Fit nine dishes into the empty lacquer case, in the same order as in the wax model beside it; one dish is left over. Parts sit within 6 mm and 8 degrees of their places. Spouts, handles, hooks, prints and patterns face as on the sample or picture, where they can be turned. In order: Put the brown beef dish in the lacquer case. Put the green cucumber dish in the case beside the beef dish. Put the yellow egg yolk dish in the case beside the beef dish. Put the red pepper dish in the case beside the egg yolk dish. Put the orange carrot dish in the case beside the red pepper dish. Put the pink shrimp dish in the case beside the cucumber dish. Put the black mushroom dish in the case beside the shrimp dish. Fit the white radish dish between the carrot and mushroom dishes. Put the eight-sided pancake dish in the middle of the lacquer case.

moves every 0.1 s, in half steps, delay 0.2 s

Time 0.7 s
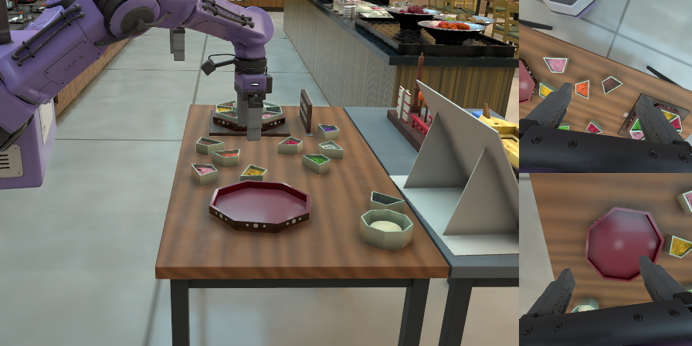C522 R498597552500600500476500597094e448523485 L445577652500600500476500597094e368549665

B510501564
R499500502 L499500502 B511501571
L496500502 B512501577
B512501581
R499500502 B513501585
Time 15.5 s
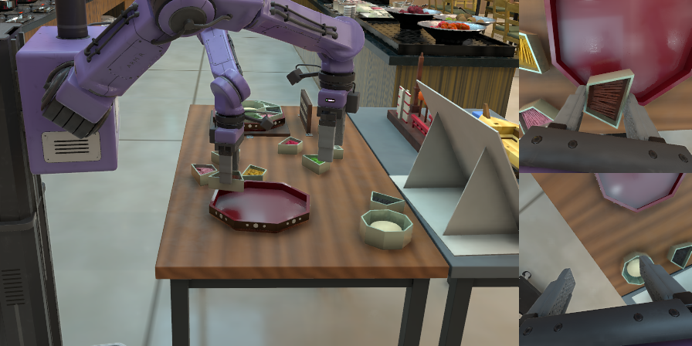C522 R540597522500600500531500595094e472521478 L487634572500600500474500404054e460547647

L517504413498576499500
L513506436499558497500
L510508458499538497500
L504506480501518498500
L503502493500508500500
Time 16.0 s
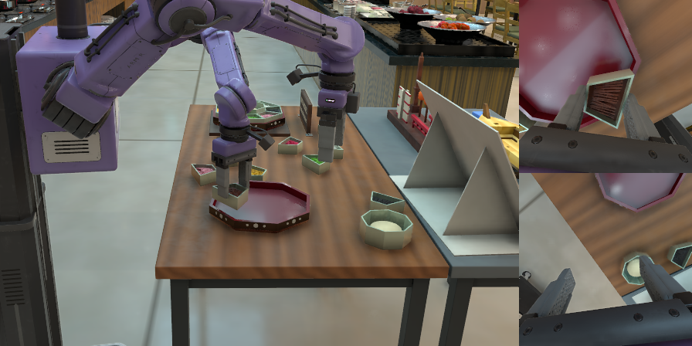C522 R540597522500600500531500595094e472521478 L490636554500600500427500432054e466549629

L500500500500502500500
L500498500
hold
L500500500
L500508500
L500518500502500501500
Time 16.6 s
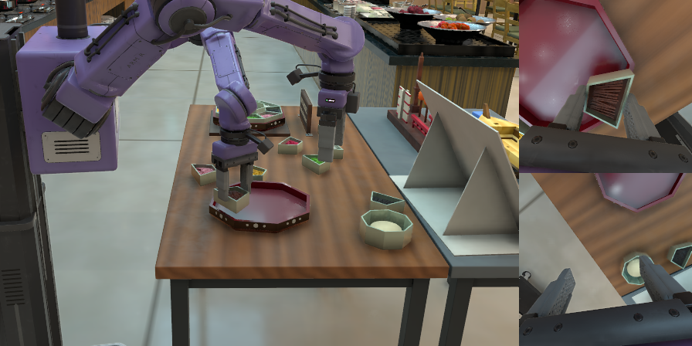C522 R540597522500600500531500595094e472521478 L491636552500600500423500436054e466550627

L500528500
L498532499
L496528498
L495522498
L496514498
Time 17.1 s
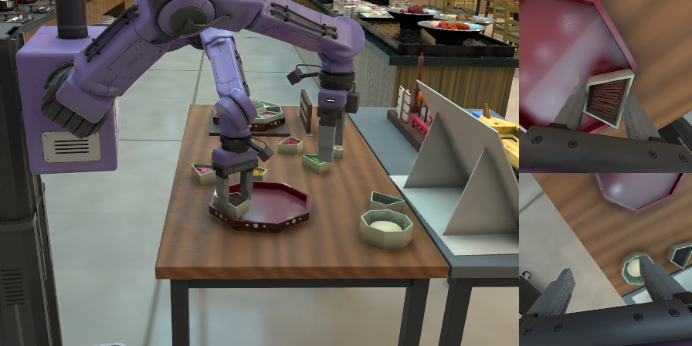C522 R540597522500600500531500595094e472521478 L491641552500600501423500436054e467552625

hold
L498504499
hold
hold
L500498500
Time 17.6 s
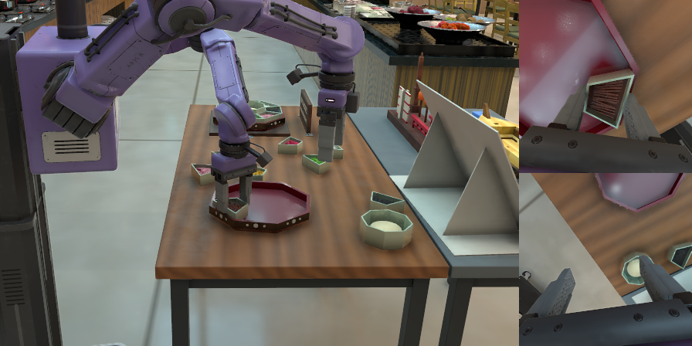C522 R539597522500600500531500595094e472521478 L490643552500600500423500436054e468554625

hold
hold
hold
L500500500500500500518
hold
hold
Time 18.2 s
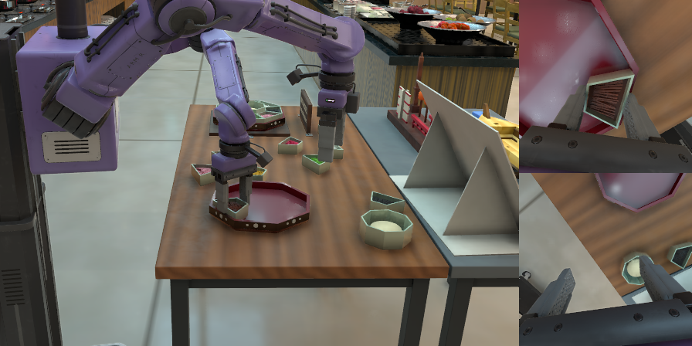C522 R539597522500600500531500595094e472521478 L490643552500600501423500436054e468554625

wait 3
R501500487500508500500 L498488499
R506500472500518500500 L501476503
R511500441500536500500 L509460515
R517500418500552500500 L521454531500502500500
R521500400500562500500 L542462563500504500500
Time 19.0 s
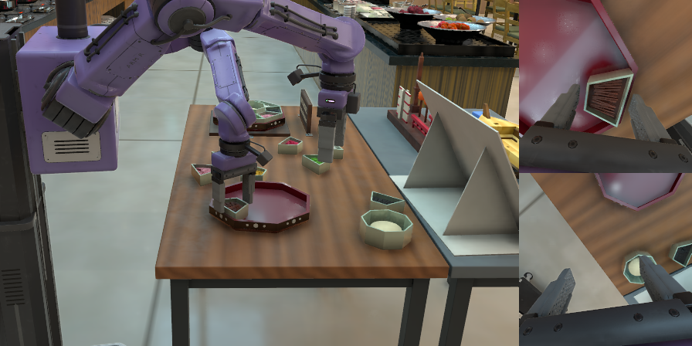C522 R540597521500600500535500594094e471521477 L490642552500600500423500436072e467553625

R521500398500562500500 L558476585500506500500
R518500416500552500500e489502475 L573490607500506500500
R512500439500538500500 L578498616500506500500
R506500468 L579500618500508500500
L578502620500508500500
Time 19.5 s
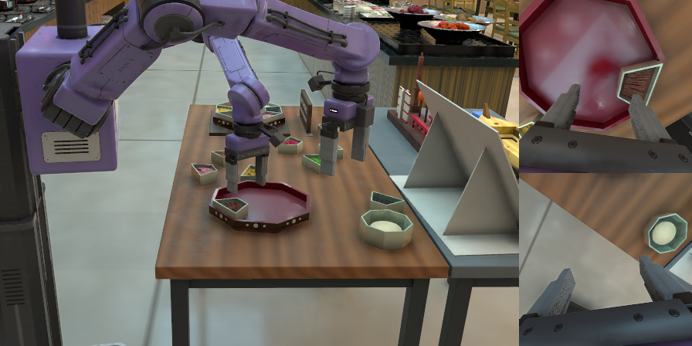C522 R544597502500600501568500573094e469522469 L499635564500600500421500438072e465549635

L579500618500508500500
L579502616500506500500
L579500616500506500500
L579502616500506500500
L577500617501508498500
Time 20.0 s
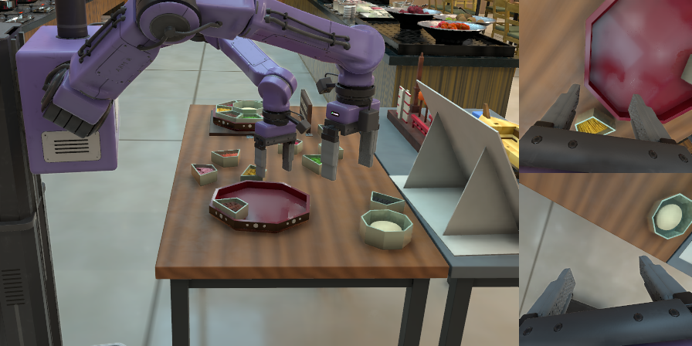C522 R544597498500600500575500567094e468522468 L516635589500600500418500443072e462551647

L580502616501508498500
L580500616501508498500
L578502616502506501500
L577500613502506501500
L572500604500506500500
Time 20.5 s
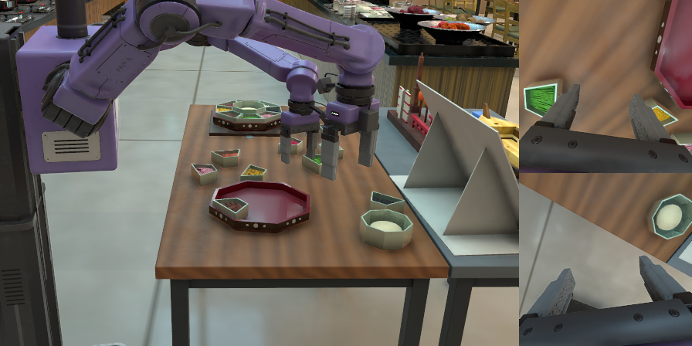C522 R544597498500600500574500567094e468522468 L532635614500600499415499447072e461555650

L557500584501506498500
L539502559
L521500531
hold
hold
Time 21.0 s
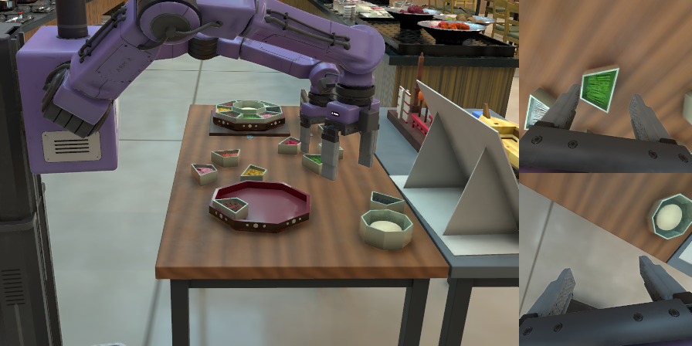C522 R545597498500600500574500567094e468522468 L546636634499600500413499451072e465563645

hold
L502524501
L502548501
L500560500
L501550498
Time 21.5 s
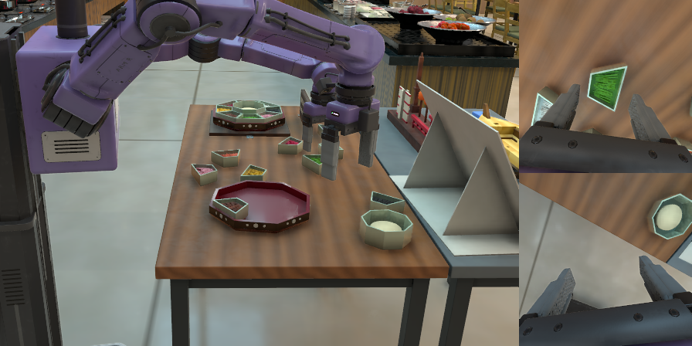C522 R544597498500600500574500567094e468522468 L547636636500600500413500451072e465565643

L501530498
L501516498
hold
hold
hold
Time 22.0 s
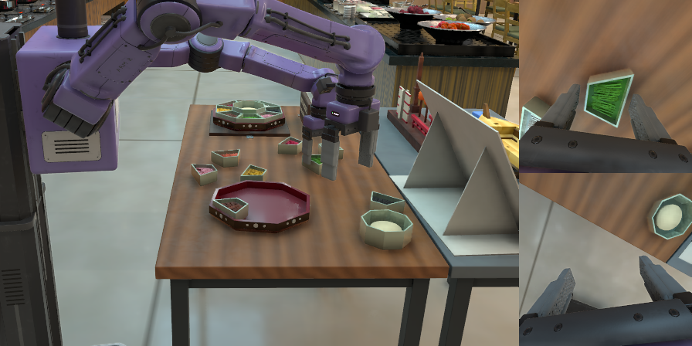C522 R544597498500600500574500567094e468522468 L547645636500600500413500451072e466570641

L499500502500500500467
hold
hold
L500500500
hold
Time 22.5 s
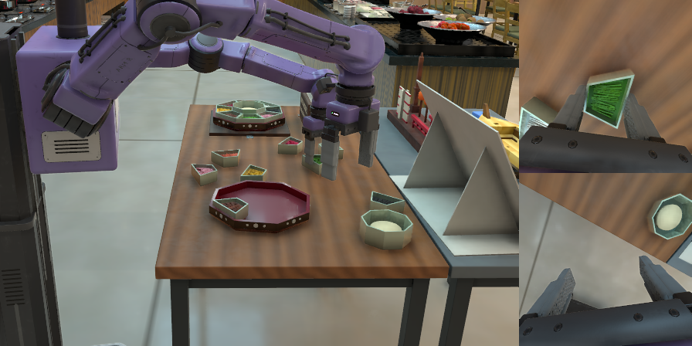C522 R544597498500600500574500567094e468522468 L547646636500600500413500451054e466571641

hold
L498488499
L497474497
L492456483500496500500
L483448464500490500500
L468452433500480500500
L455464405500470500500
L444478385499464502500
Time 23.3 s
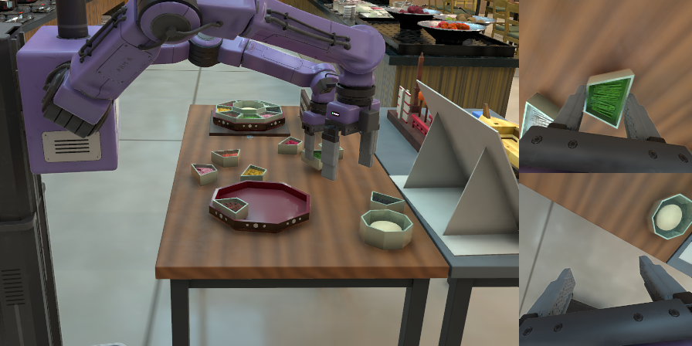C522 R545597498500600500574500567094e468522468 L546640634500600500414500449054e465566643

L442484375499462502500
L441488373499462502500
L441490373500460500500
L441490373500460500500
L439490372498460499500
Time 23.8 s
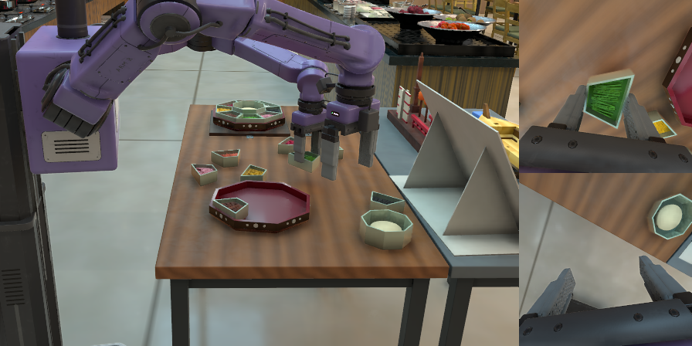C522 R544597498500600500574500567094e468522468 L536635611500600500429500430054e463557646

L439490372497460501500e510482458
L439490372499460502500e509482449
R500498500 L441490373499460502500e511484441
L441490373500460500500
L441490373500460500500
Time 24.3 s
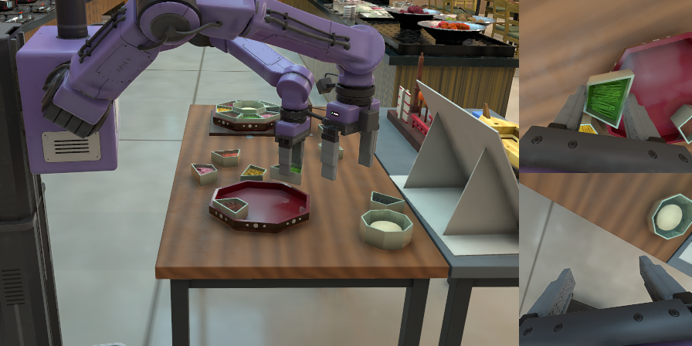C522 R544597498500600500574500567094e468522468 L523634584500600500452500412054e465553639

L440492375500462500500
L442494380500464500500
L448500391500466500500
L460504417498474499500
L473506447498482499500
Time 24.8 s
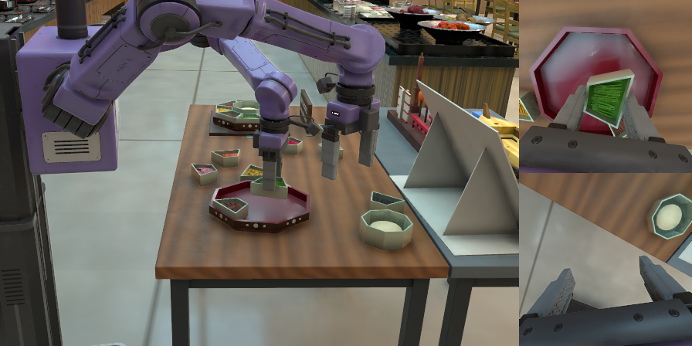C522 R545597498500600500574500567094e468522469 L511632558500600500478500402054e467551624

L487504475
hold
hold
hold
hold
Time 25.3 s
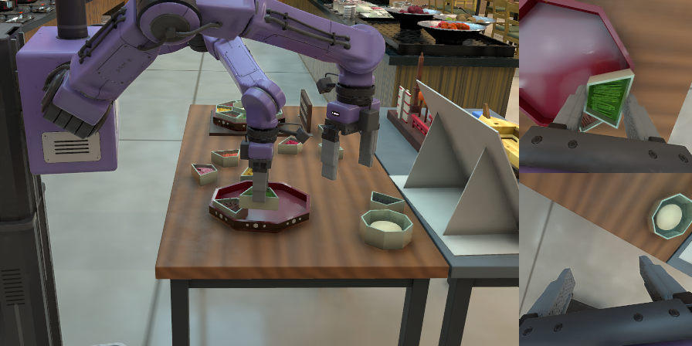C522 R545597498500600500574500567094e468522469 L505633546500600500491500400054e467552617

L500514500
L500528500
L498542499
L497546497
L494542493
L491532490
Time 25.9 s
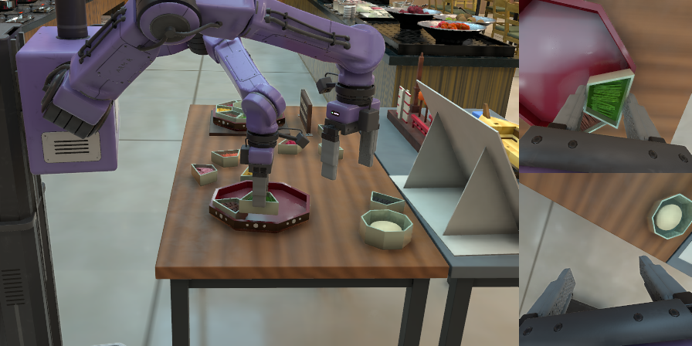C522 R545597498500600500574500567094e468522469 L505636546500600500491500400054e468554616

L491520490
L496512494
hold
hold
hold
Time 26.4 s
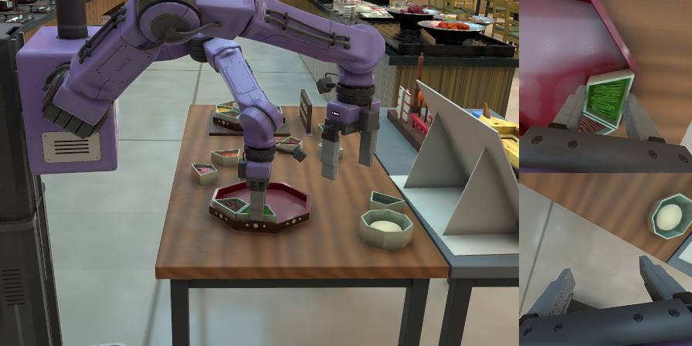C522 R545597498500600500574500567094e468522469 L504643544500600500491500400054e468558614

L498502499500500500518
hold
hold
L500500500
hold
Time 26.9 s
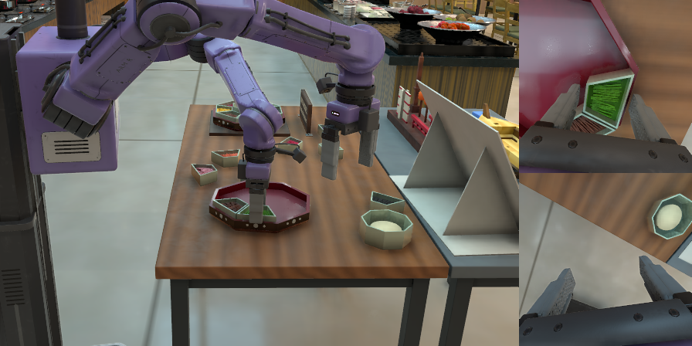C522 R545597498500600500574500567094e468522469 L504644544500600500491500400072e468558614

hold
L500488500
L500474504500498500500
L499458517500490500500
L499452537500476500500
L497460571500456500500
L496476601500438500500
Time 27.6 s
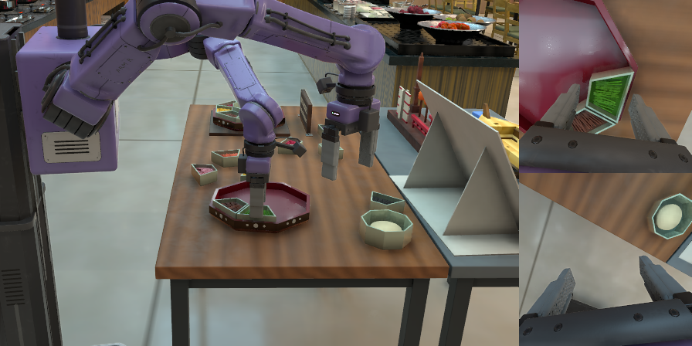C522 R545597498500600500574500567094e468522469 L504639545500600500494500400072e468557615

L497490625499424502500
L496498636499416502500
L495502638499414502500e468480611
L495502638502414501500e462484606
L495502640502412501500e455484600
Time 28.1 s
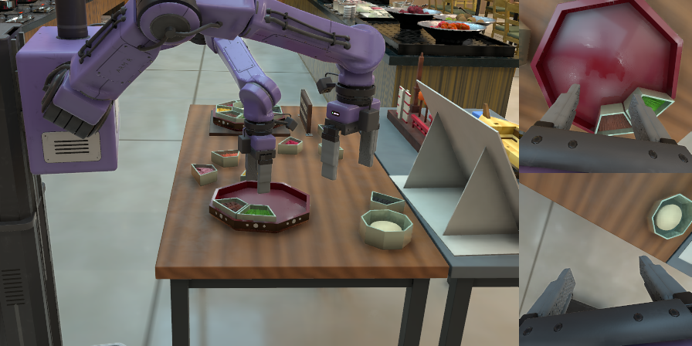C522 R545597498500600500574500567094e468522469 L504635568500600499541499409072e465551634

L495502638502414501500
L496502636502416501500
L496504627502422501500
L496502601502438501500
L497502571502456501500
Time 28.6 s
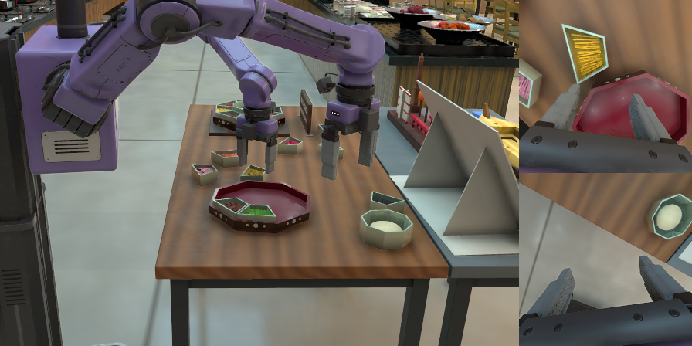C522 R545597498500600500574500567094e468522468 L503635596501600499586499450072e456548656

L499500537502476501500
hold
hold
L500500500500500500500
hold
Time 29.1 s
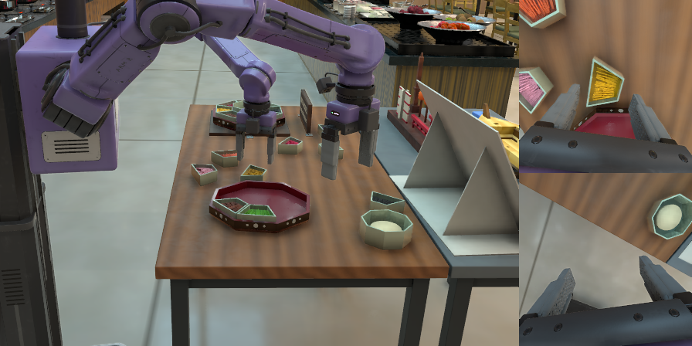C522 R545597498500600500574500567094e468522468 L502636608500600500597500474072e449548665

L499504502
L500524500
L500546500
L500556500
L500548500
L499530502
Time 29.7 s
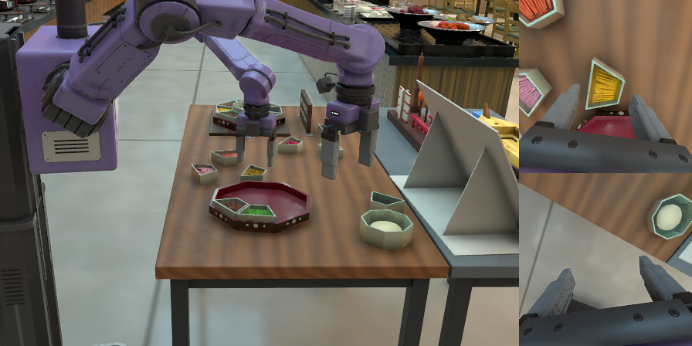C522 R544597498500600500574500567094e468522469 L502639608500600500596500474072e450550665

L499516502
hold
hold
hold
L500500500500500500467
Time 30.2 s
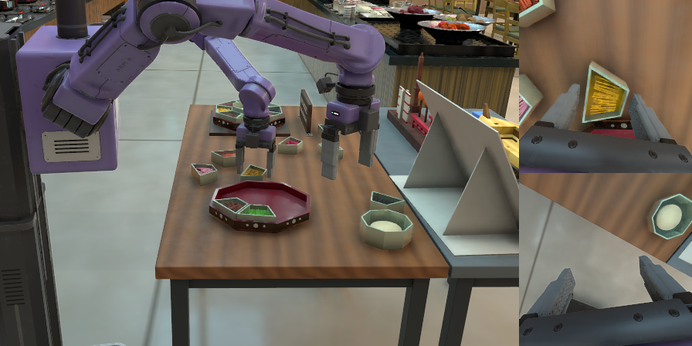C522 R544597498500600500574500567094e468522469 L502646608500600500596500474072e452553664

hold
hold
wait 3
L500490500
L499476497
L497452488500498500500
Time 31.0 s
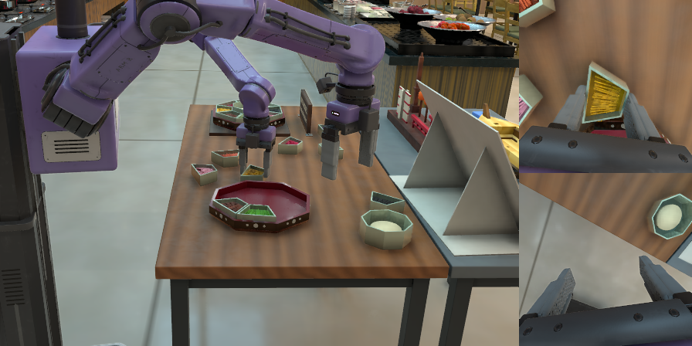C522 R545597498500600500574500567094e468522469 L502646609500600500596500474054e452553664

L492438474
L482436448500494500500
L471446422500490500500
L464464399500488500500
L459478385500486500500
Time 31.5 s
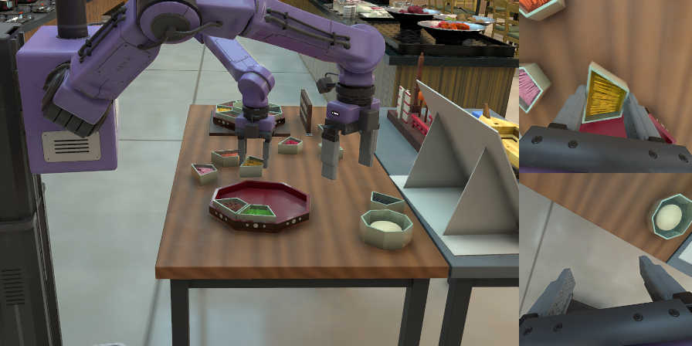C522 R545597498500600500574500567094e468522469 L501637605500600500597500475054e451549663

L458486378499486502500
L456488378499486502500
L460494388500486500500
L465502406498488499500
L475508434
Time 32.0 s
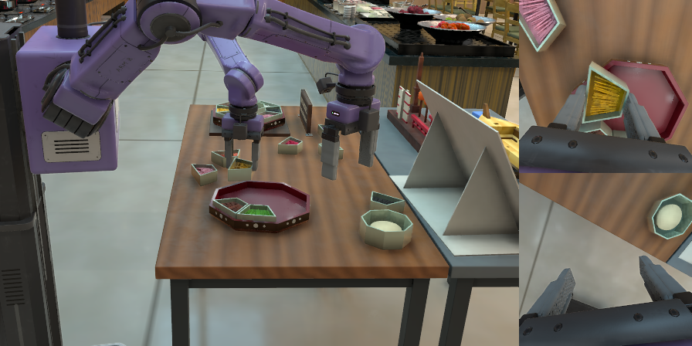C522 R545597498500600500574500567094e468522469 L493631582500600501599500485054e458546651

L485510460498496499500
hold
L498504495
hold
hold
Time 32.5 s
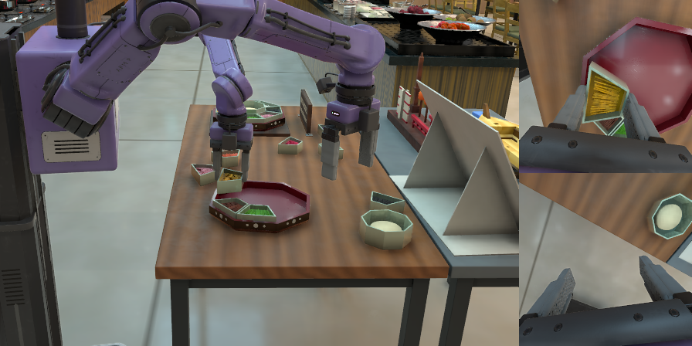C522 R545597498500600500574500567094e468522469 L488633568500600500600500490054e462547642

L500514500
L500528500499500502500
L498542499
L495546498
L489542495
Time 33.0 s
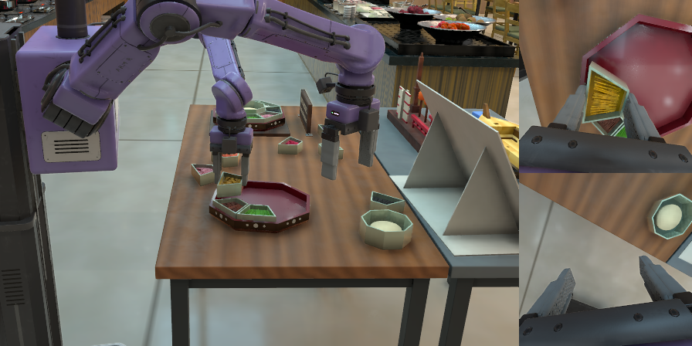C522 R544597498500600500574500567094e468522469 L488636568500600500600500491054e463548641

L484532493
L485522493
hold
L498506499
hold
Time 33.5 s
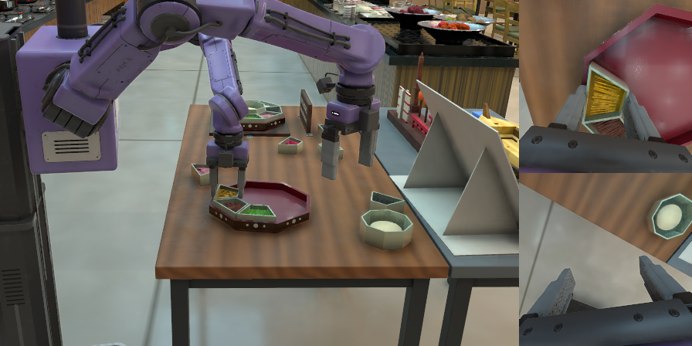C522 R545597498500600500574500567094e468522469 L486643567500600500600500491054e464553640

hold
L500502500500500500519
hold
hold
hold
hold
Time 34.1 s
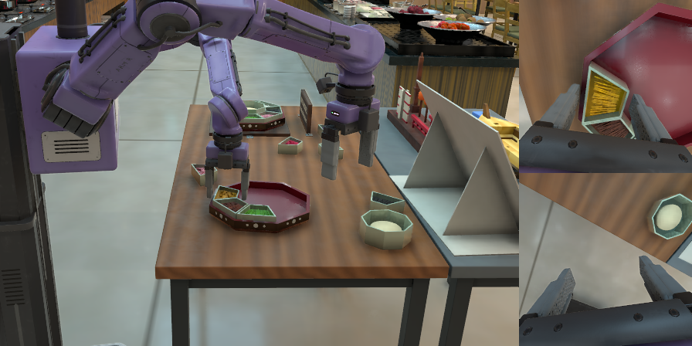C522 R545597498500600500574500567094e468522469 L486644566500600500600500491073e465553640

hold
L499488502
L500474504
L507458518500502500500
L516452538500504500500
L529460568500506500500
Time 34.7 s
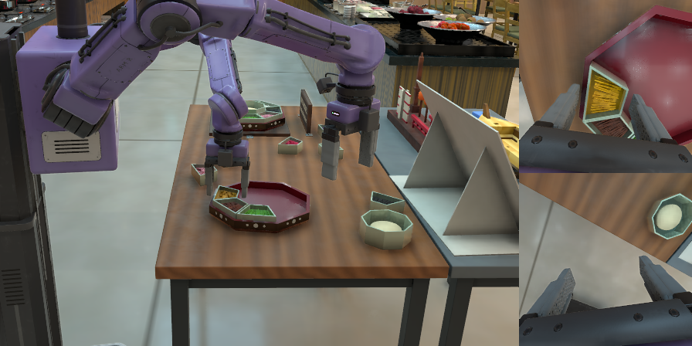C522 R545597498500600500574500567094e468522469 L486641567500600500600500491073e464552640

L541474595500508500500
L549490616500512500500
L555498627500514500500
L556502630500514500500
L554502629502512501500
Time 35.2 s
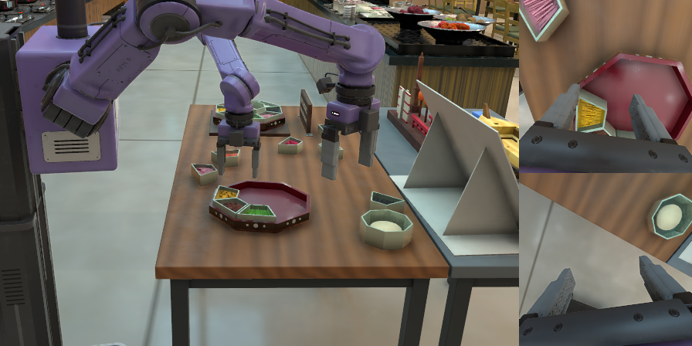C522 R545597498500600500574500567094e468522468 L493635584500600500599500485073e458548651

L554502629502512501500
L554500629502512501500
L556500630500512500500
L556500630501512498500
L556502630501514498500
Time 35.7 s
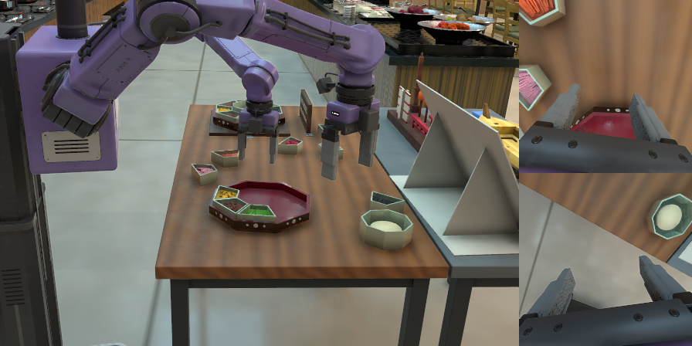C522 R545597498500600500574500567094e468522468 L505635611499600500597500475073e450549665

L553502631501514498500
L554502629500514500500
L556500630500512500500
L556500630502512501500
L554500629503512499500
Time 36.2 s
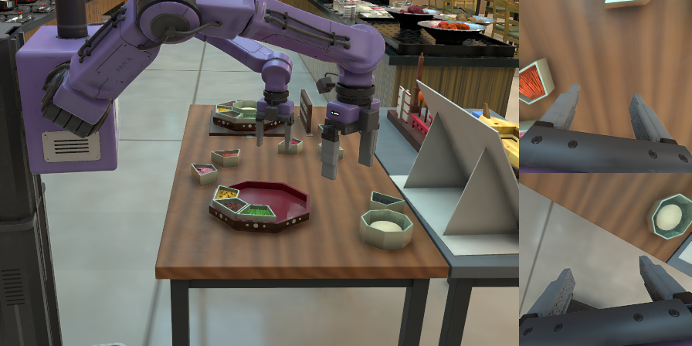C522 R544597498500600500574500567094e468522468 L516636638500600499594500466073e445551671

L552502624501514498500
L549500616501512498500
L540502592501510498500
L530500566
L518500534
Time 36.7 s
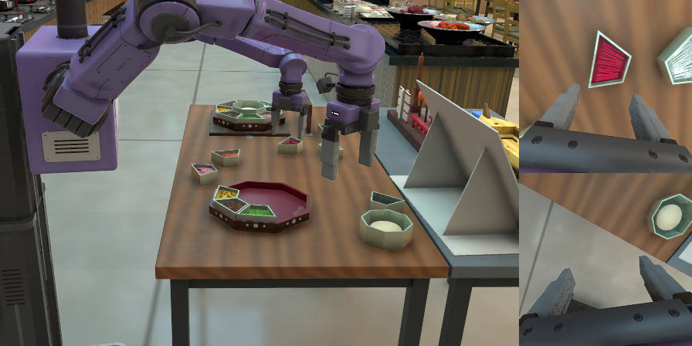C522 R545597498500600500574500567094e468522468 L527636665500600499591500458073e447556671

hold
hold
hold
L500524500500502500500
L500546500
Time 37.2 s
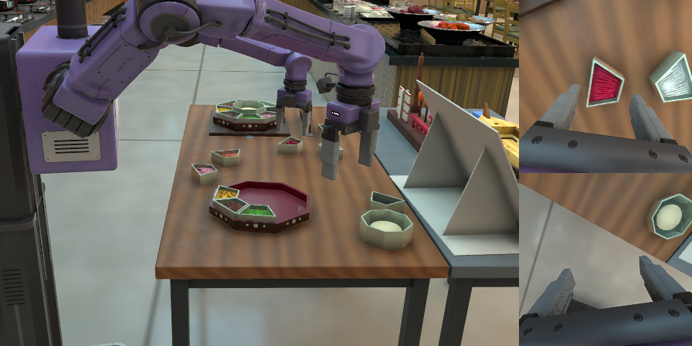C522 R545597498500600500574500567094e468522469 L530636671500600500590500456073e449559668

L500558500
L500548500
L500530500
L498516499
hold
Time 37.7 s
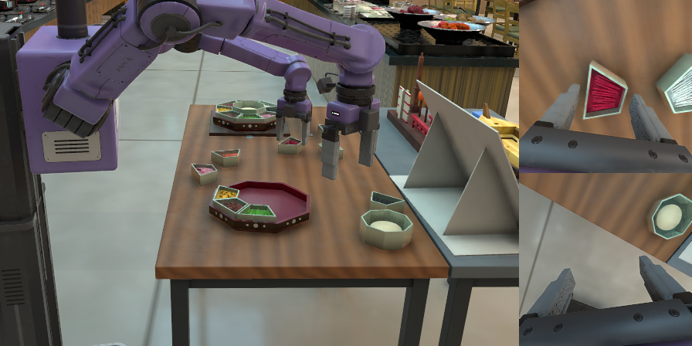C522 R545597498500600500574500567094e468522469 L530644671500600500590500455073e450563668

L500502500
hold
L500500500500500500467
L500500500
hold
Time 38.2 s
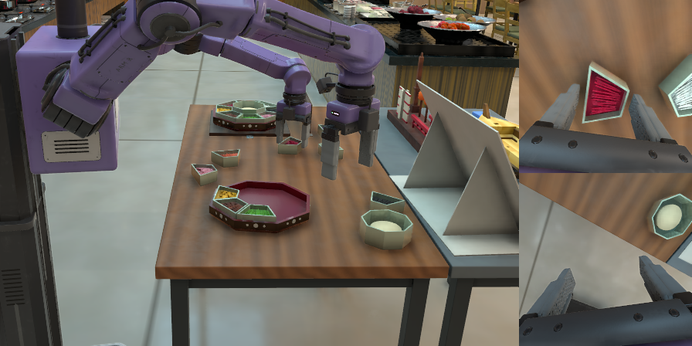C522 R545597498500600500574500567094e468522469 L530646671500600500590500455072e451564668

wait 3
L500488500
L499474497
L494456484500502500500
L486448463500504500500
L473452433500508500500
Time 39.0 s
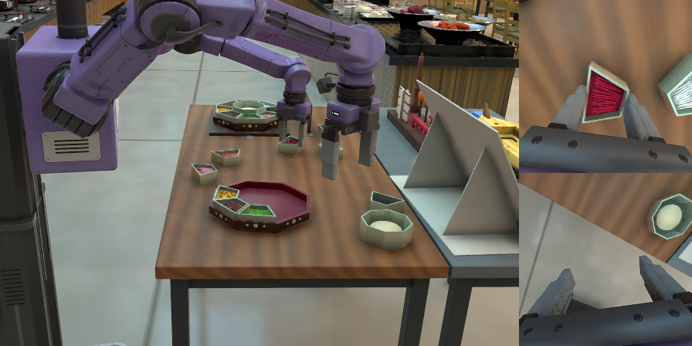C522 R545597498500600500574500567094e468522469 L530644671500600500590500455054e450563668

L462466404500512500500
L454480383500516500500
L450488372500516500500
L449490370499518502500
L449490370499518502500
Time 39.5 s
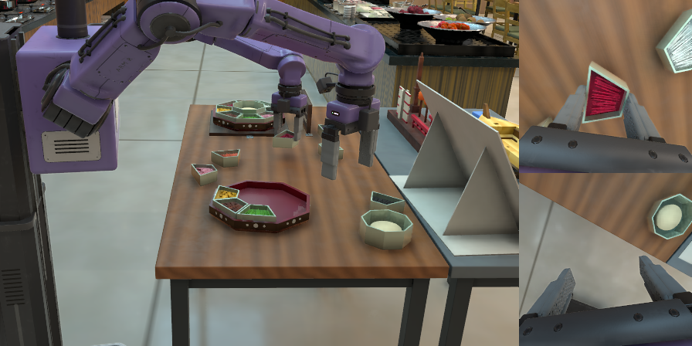C522 R545597498500600500574500567094e468522469 L525636657501600500587500450054e446555671

L449490370499518502500e508474482
L449492370499516502500
L449492368499516502500
L449490368500516500500
L449490370498518499500
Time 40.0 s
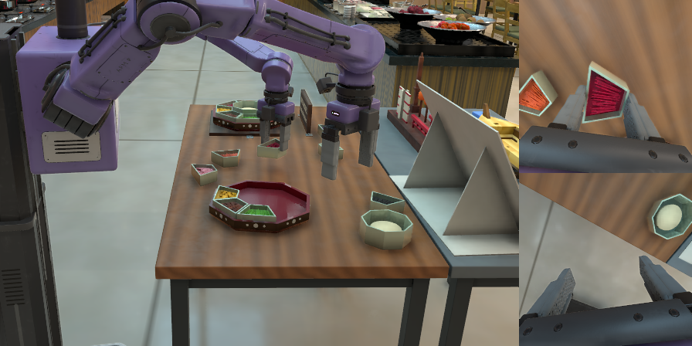C522 R545597498500600500574500567094e468522469 L514635630500600500580500439054e446549669

L449490370498518499500
L448492372497518501500
L450492371499518502500
L452494378500516500500
L456496388500514500500
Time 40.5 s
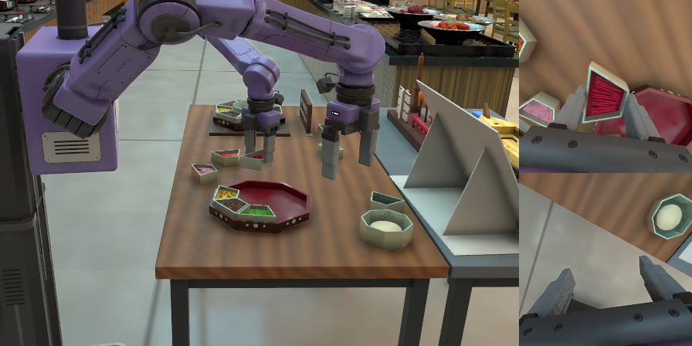C522 R545597498500600500574500567094e468522469 L504633602500600500571500430054e452546661

L465500417498510499500
L478504446
L490504474498504499500
hold
hold
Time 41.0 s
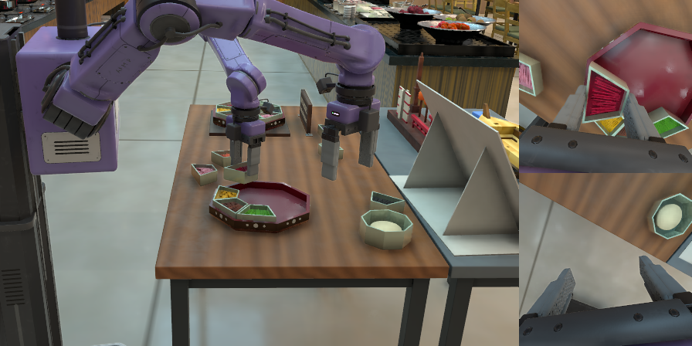C522 R545597498500600500574500567094e468522469 L495632581500600500565500424054e458546650

L500498500
hold
L500500500
L500512500
L500528500501500503500
L497542501
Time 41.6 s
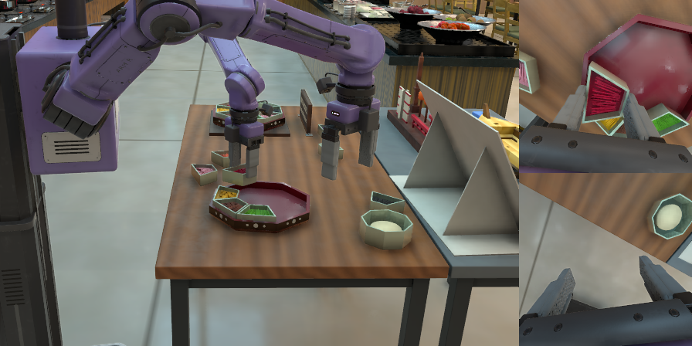C522 R545597498500600500574500567094e468522469 L495633580500600499564499423054e459546649

L497546503
L491540505
L487532505
L487520505
L492512503
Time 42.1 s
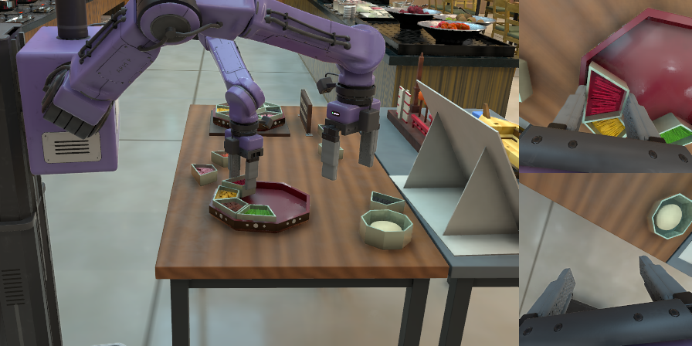C522 R545597498500600500574500567094e468522469 L494641580499600500564500423054e461550648

L497504501
hold
hold
L500502500500500500518
hold
hold
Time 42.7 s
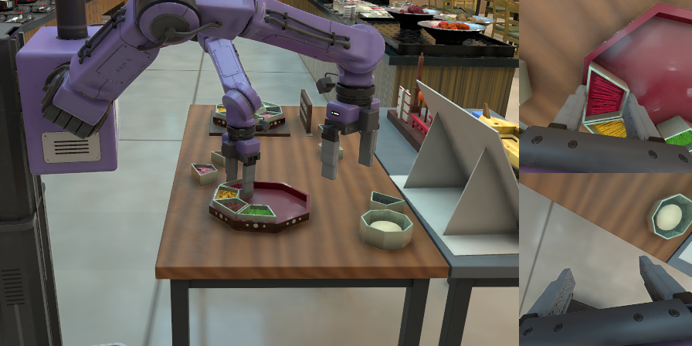C522 R544597498500600500574500567094e468522469 L493643580500600500564500423054e461551649

hold
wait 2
L500488500
L499476502
L498460514500502500500
L493454534500506500500
